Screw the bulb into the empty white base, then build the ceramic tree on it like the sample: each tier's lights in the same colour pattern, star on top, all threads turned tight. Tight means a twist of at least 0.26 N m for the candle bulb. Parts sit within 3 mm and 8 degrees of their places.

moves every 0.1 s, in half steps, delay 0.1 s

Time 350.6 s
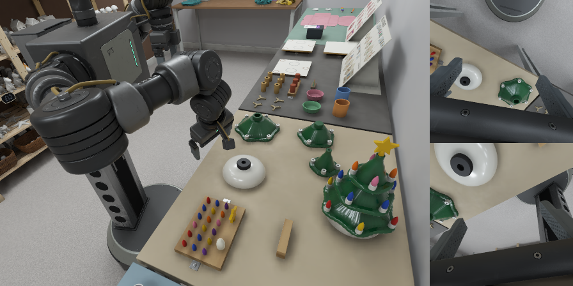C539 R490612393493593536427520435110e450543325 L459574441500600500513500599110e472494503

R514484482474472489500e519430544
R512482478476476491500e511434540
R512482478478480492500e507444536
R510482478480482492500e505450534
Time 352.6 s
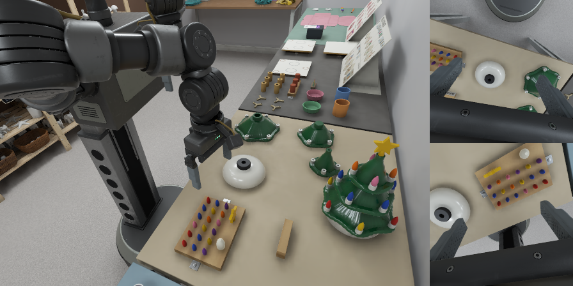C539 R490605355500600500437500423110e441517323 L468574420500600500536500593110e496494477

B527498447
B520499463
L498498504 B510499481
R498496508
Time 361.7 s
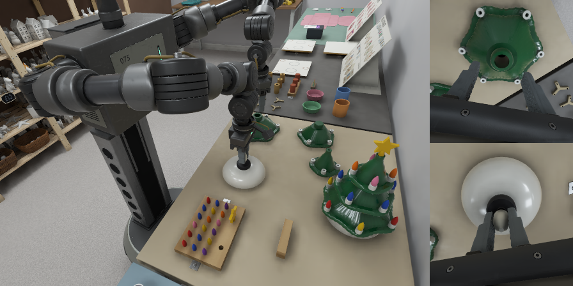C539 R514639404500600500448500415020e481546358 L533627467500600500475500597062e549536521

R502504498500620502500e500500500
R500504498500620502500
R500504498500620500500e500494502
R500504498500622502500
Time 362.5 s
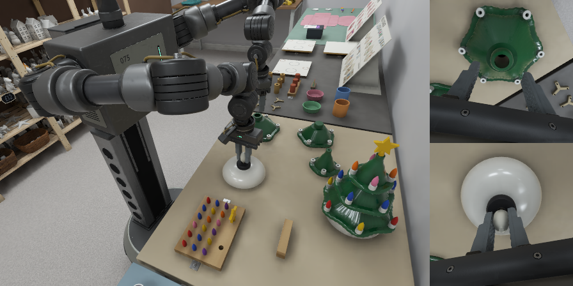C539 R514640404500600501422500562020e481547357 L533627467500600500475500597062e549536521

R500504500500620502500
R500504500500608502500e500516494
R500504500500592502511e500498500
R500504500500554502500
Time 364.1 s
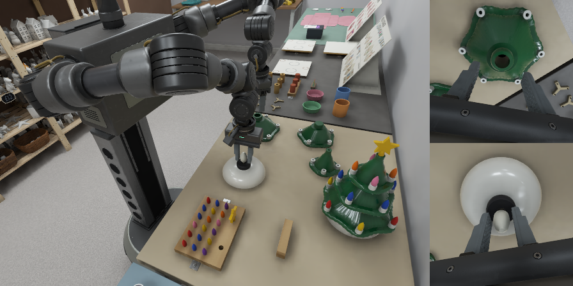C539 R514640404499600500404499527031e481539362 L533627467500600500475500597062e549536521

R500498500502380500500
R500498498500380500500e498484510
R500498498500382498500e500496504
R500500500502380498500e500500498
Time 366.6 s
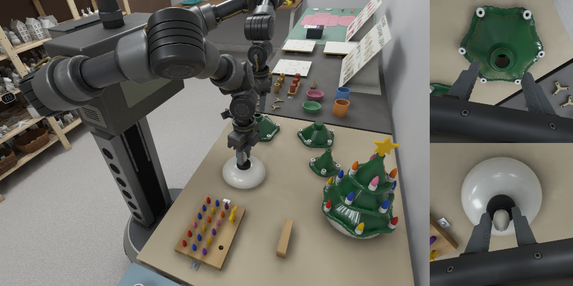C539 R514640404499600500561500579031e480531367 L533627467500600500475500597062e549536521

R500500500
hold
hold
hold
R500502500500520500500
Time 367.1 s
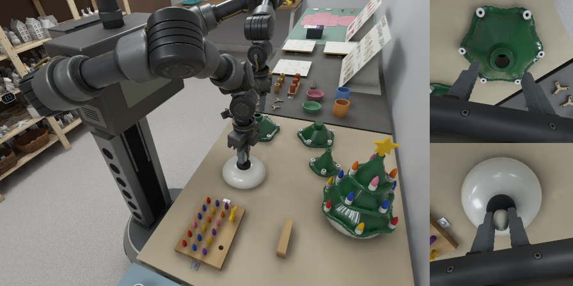C539 R514639404499600500561500579020e480531367 L533627467500600500475500597062e549536521

R500502500500554500500
R500504500500586500500
R500504500500608500500
R500506500500618500500
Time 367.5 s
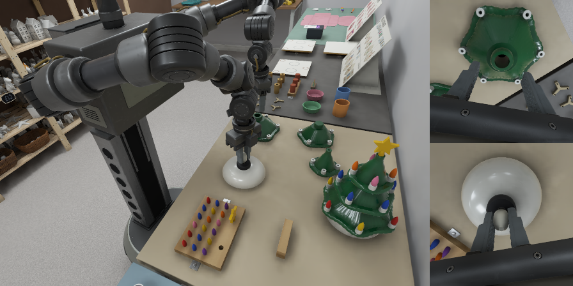C539 R514639404500600500583500555020e481533365 L533627467500600500475500597062e549536521

R500506500500620502500
R500506500500622502500
R500506500500622502500
R500506500500622502500
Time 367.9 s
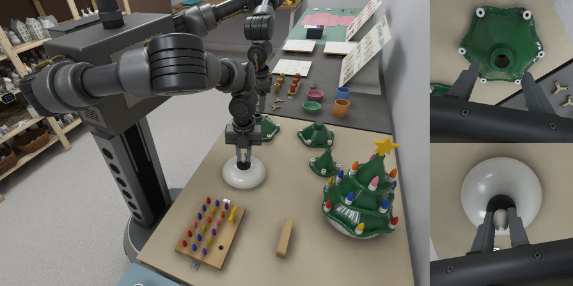C539 R514639404500600501597500476020e481540361 L533627467500600500475500597062e549536521

R500506500500622502500
R500506500500622502500e502528492
R500506500500622502500
R500506500500622502500e502510502
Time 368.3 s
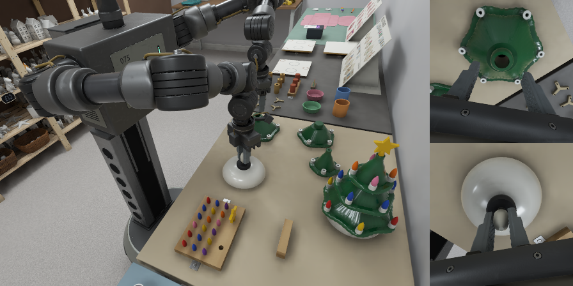C539 R514640404500600500546500411020e481546358 L533627467500600500475500597062e549536521

R500506500500622502500
R500506500500622502500e502504504
R500506500500622502500e500504498
R500506500500622502500e500498500
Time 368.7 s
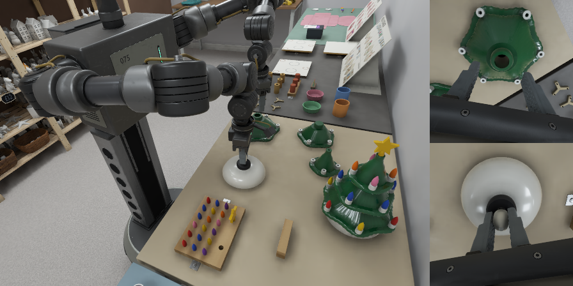C539 R514640404500600500454500411020e481547358 L533627467500600500475500597062e549536521

R500506500500620502500e500504498
R500506500500622502500e500498500
R500506500500622502500e500504498
R500506500500622502500e500504498
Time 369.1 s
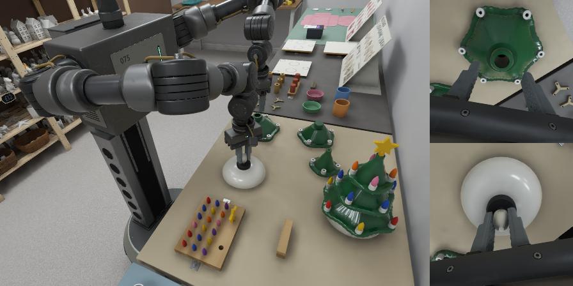C539 R514640404500600500406500466020e481547358 L533627467500600500475500597062e549536521

R500506500500622502500e500506496
R500506500500622502500e500502498
R500506500500620502500e500502498
R500506500500622502500e500512494
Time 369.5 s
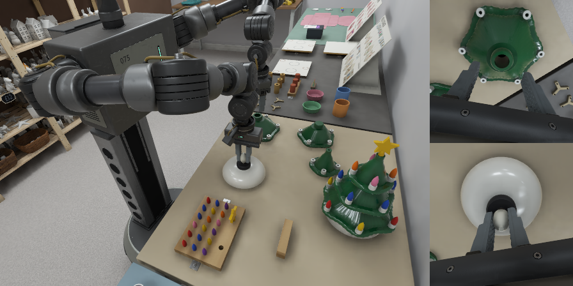C539 R514640404500600500412500548020e481547358 L533627467500600500475500597062e549536521

R500506500502624502500e500506498
R500506500502616502500
R500506500500604502500
R500506500500576502511
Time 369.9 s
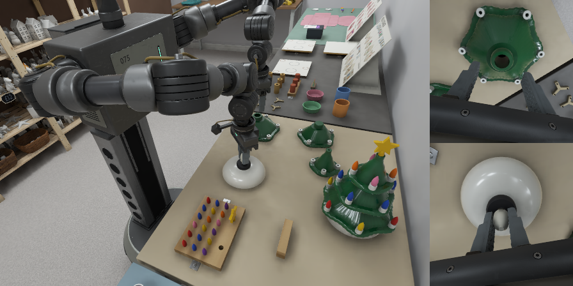C539 R514640404500600500484500599020e481549358 L533627467500600500475500597062e549536521

R500506500502540500500
Re500502498
hold
R500498500500480500500
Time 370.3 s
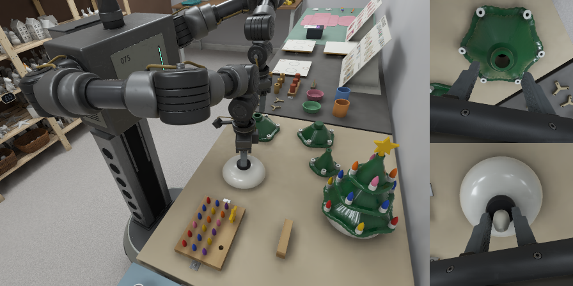C539 R514641404500600501510499599031e481550357 L533627467500600500475500597062e549536521

R498500500500446500500
R500498500500412500500
R500500500500392500500e498470508
R500500500500384500500
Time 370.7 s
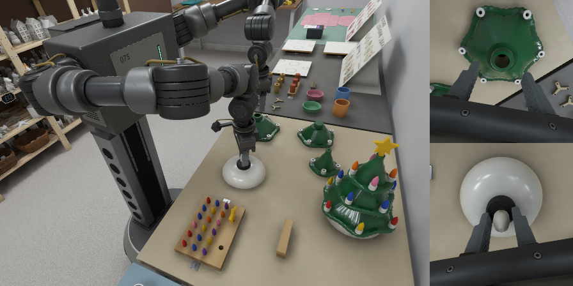C539 R514641404500600500477499597031e481548358 L533627467500600500475500597062e549535521

R498498500500380500500
R500498500502378500500
R500500500502380500500e498468514
R500500498502380498500
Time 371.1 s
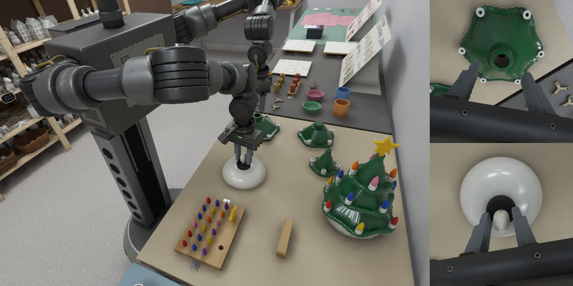C539 R514641404499600500412499548031e481542360 L533627467500600500475500597062e549536521

R500498500500380498500
R500498500500380498500e498470520
R500498500500380500500
R498500500500380500500e498486508
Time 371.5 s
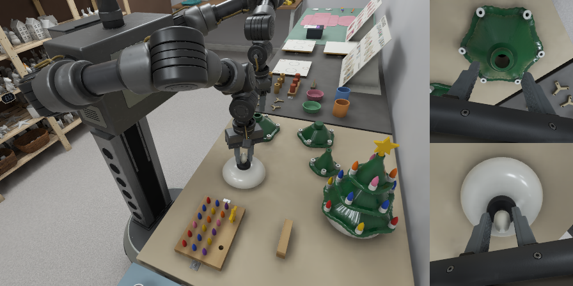C539 R514640404500600500410500456031e481534365 L533627467500600500475500597062e549536521

R498500500502380500500e500500500
R500500498502382500500e500504496
R500498498502382498500e500502496
R500500500500380498500e500500500
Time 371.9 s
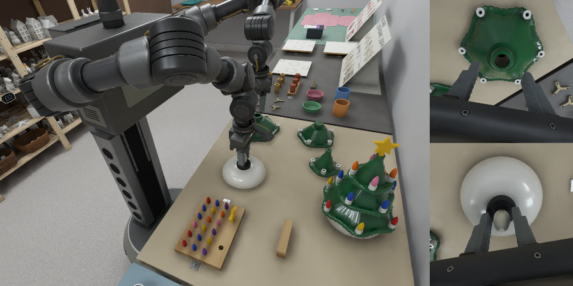C539 R514640404499600501463500407031e481534365 L533627467500600500475500597062e549536521

R500498500500378498500e500502500
R500500500500378500500
R500500500502380500500e500500500
R500500500502380500500e500498500
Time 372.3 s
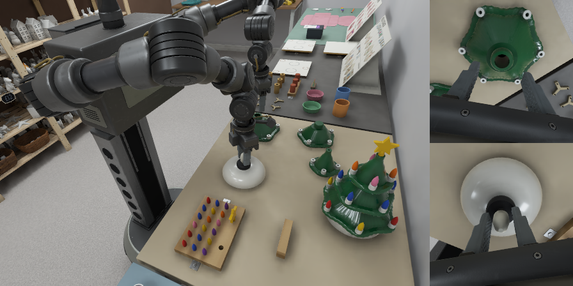C539 R514640404500600500545501411031e481534365 L533628467500600500475500597062e548536521

R498498500502378500500e500504496
R500498500500380498500e500502498
R500500500500380498500e500500500
R500500500500386500500e500494504
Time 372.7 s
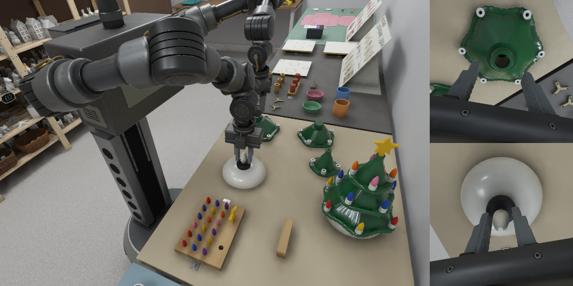C539 R514640404499600501597501475031e481534365 L533628467500600500475500597062e549536521

R498500500500398500500e500500500
R500498500500426500500
R500500500500462500500
hold
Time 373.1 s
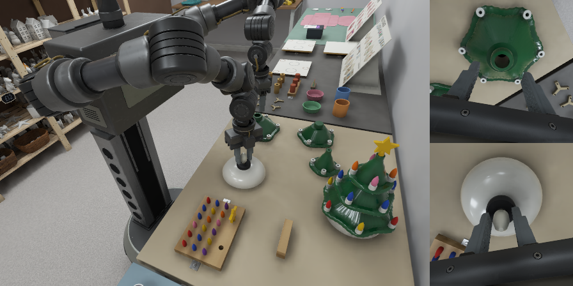C539 R514640404499600500590500543031e481534365 L533628467500600500475500597062e549536521

R498500500
hold
R500500500500500500469
hold
hold
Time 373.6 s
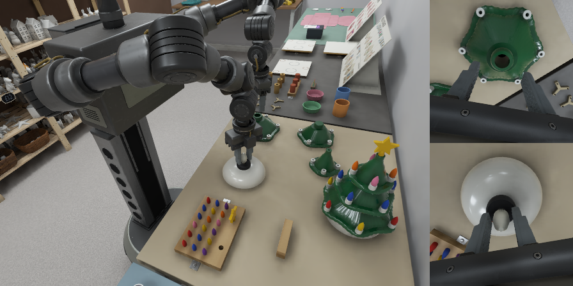C539 R514640404500600500588500547031e481534366 L533627467500600500475500597062e549536521

hold
hold
hold
R500500500500518500500
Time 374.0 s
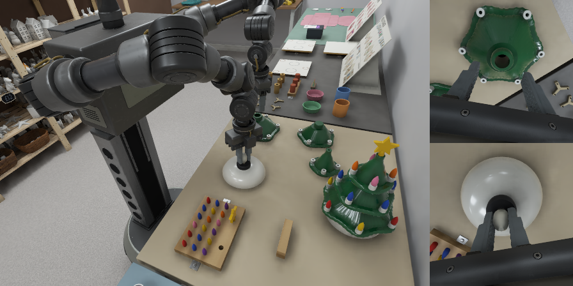C539 R514640404499600500588500547020e481534366 L533627467500600500475500597062e549536521

R500502500500552500500
R500502500500584500500
R498504500500602500500
R498506500500612500500
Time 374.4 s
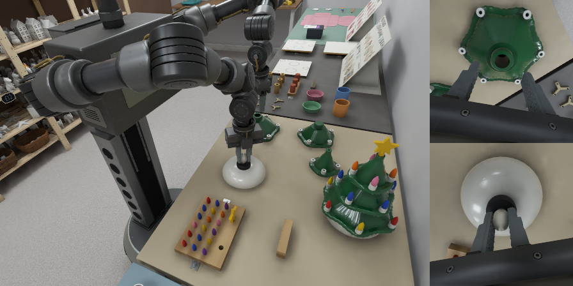C539 R514640404500600500600500508020e481536364 L533627467500600500475500597062e549536521

R498506500500616500500
R498508500500616502500
R498508500500616502500
R498508500500616502500
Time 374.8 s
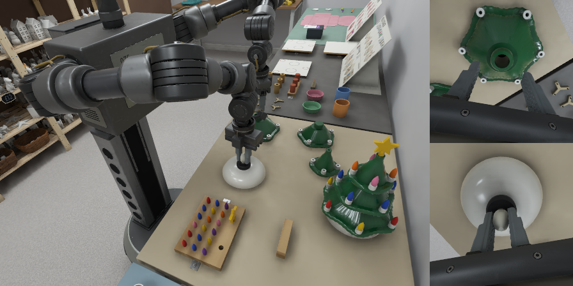C539 R513640404500600501575501434020e481542360 L533627467500600500475500597062e549536521

R498508500500618502500
R498508500500616502500e502524496
R498508500500616502500e502506504
R498508500500616502500e502508504
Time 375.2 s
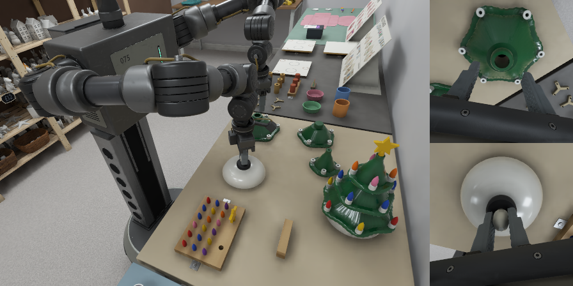C539 R513640404500600501503501400020e481547357 L533627467500600500475500597062e549536521

R498508500500616502500e502508504
R498508500500616502500e502510502
R498508500500618502500e502506504
R498508500500616502500e502506504
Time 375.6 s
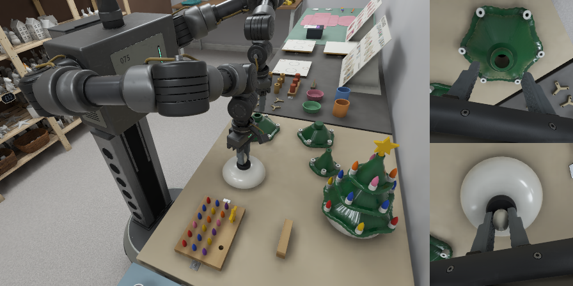C539 R513640404501600500430501429020e481547358 L533627467500600500475500597062e549536521

R498508500500616502500e502506504
R498508500500618502500e500500500
R498508500502618502500e500508498
R498508500502614502500e500506498
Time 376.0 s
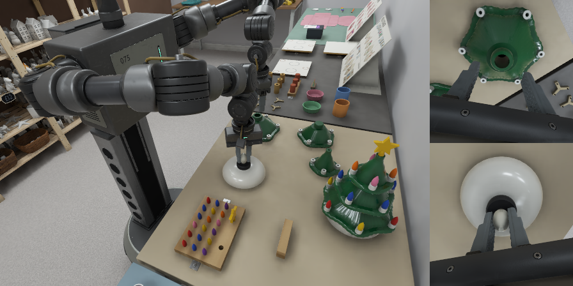C539 R514641404501600500400501503020e481547358 L533628467500600500475500597062e549536521

R498508500502610502500e500510496
R498506500500594502500e502508502
R498506500502570502500e500498500
R498506500502552502500
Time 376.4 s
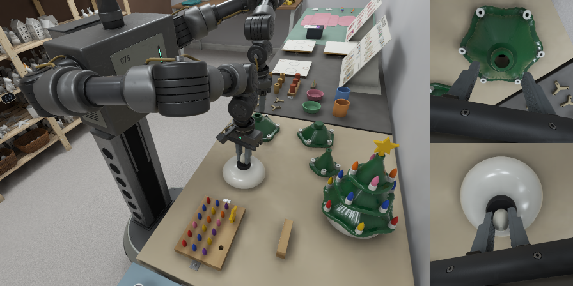C539 R514641404500600500425501566020e481548358 L533627467500600500475500597062e549536521

R498506500502546502500
R498506500500544502500
R498506500500544502500
R498506500500544502500
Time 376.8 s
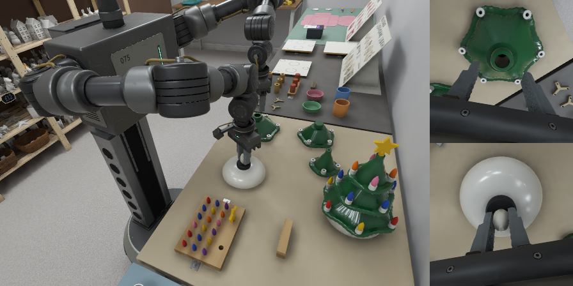C539 R514641404500600500448500586020e481548358 L533627467500600500475500597062e549536521

R498506500500542500500e500502500
R498506500500540500500e500490504
R498506500500534500500
R498506500500526502500
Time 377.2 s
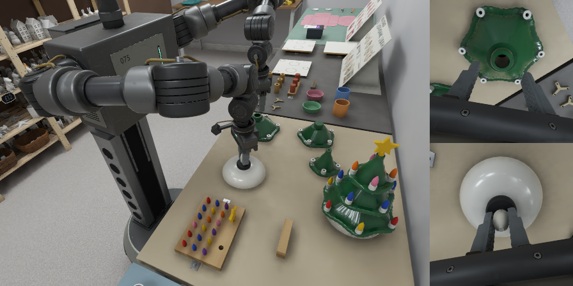C539 R514641404500600500475500597020e481548358 L533627467500600500475500597062e549536521

R498506500500516502500
hold
hold
R498506500500504500511
Re500498500
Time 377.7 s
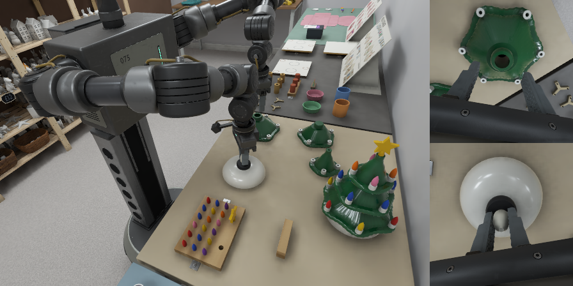C539 R514641404500600500480500598020e481548358 L533627467500600500475500597062e549536521

hold
hold
hold
hold
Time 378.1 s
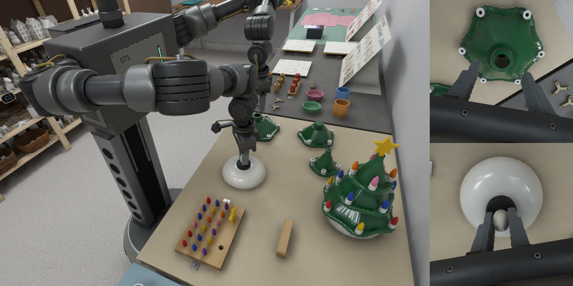C539 R514641404500600500481500598024e481547358 L533627467500600500475500597062e549536521

R500502500
hold
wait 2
R500478498 L500514500
R498454496500496500500 L500532500
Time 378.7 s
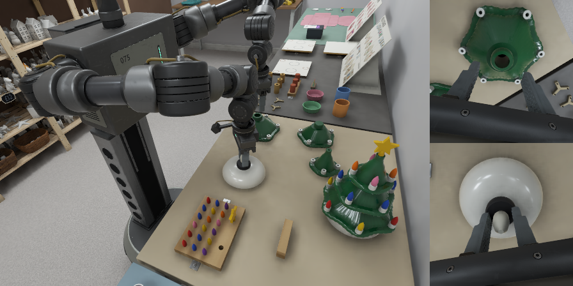C539 R514642404500600500482500598031e481548358 L533627467500600500475500597062e549536521

R492428484500482500500 L498550502
R479418466500462500496 L498558502500498500500
R465432439502434500500e457432443 L498552502e506532484
R452464419502412500497 L500534500e504518492
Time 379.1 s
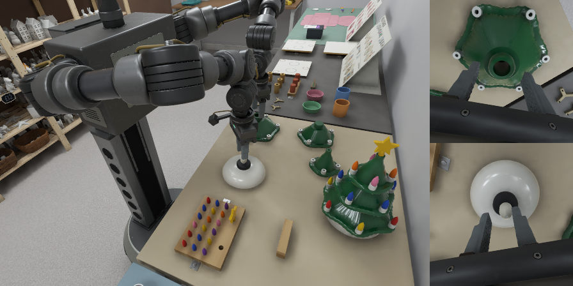C539 R512629401500600500469500595027e478538354 L533636468500600500475500597062e550542520

R444494407500398500500 L500516498
R442514405500396500497
R446532409500396500500
R448542411500398500500
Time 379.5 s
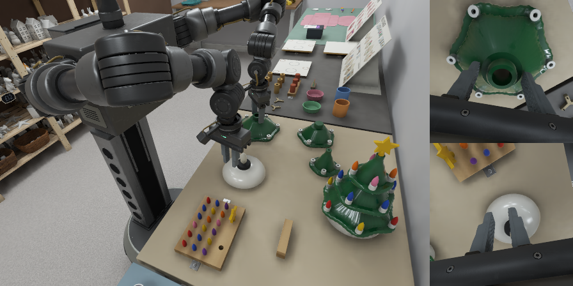C539 R501626383500600501417500556021e467531338 L533641467500600500474500597062e551545519

R448556413500400500500e453520437
R452564421500410500500
R463576439500430500500
R475578463500456500500
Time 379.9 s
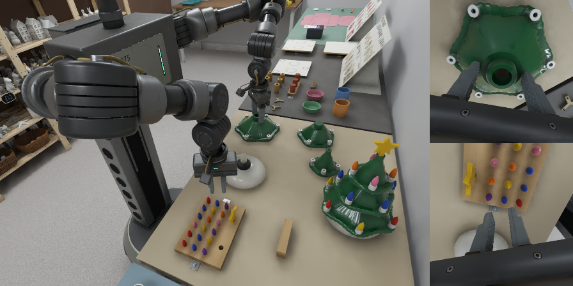C539 R491636365500600501400500490021e457535325 L533641468500600500474500597062e551545519

R490566482498478500500
R498546496
R500524502
hold
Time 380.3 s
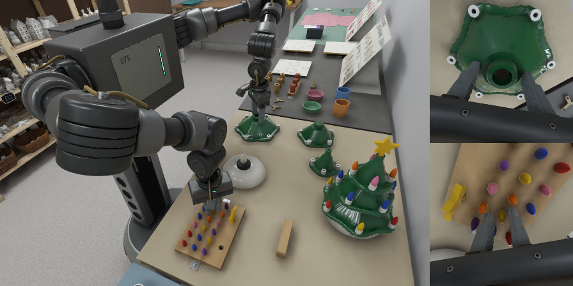C539 R488650360500600500405500470021e457545321 L533641467500600500474500597062e551545519

R500500500
hold
L500500500500500500460
L500500500500500500460
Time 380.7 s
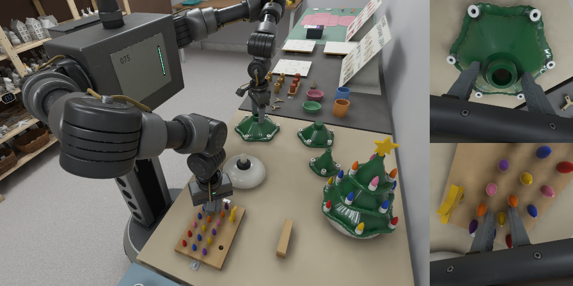C539 R488651360500600500405500470021e457546321 L533641468500600500474500597062e551545519

L498500500500500500460
L498500500500500500460
L500500500500500500460
L500500500500500500490
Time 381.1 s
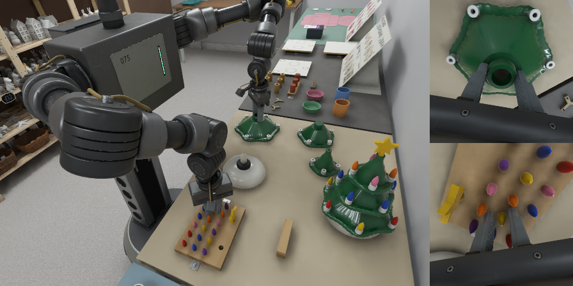C539 R488651361500600500405500470021e457546321 L533641468500600500474500597041e551545519

L500496500500500500490
L500478498500500500490
L498456490
L489432464500498498500
L479420438502494498500
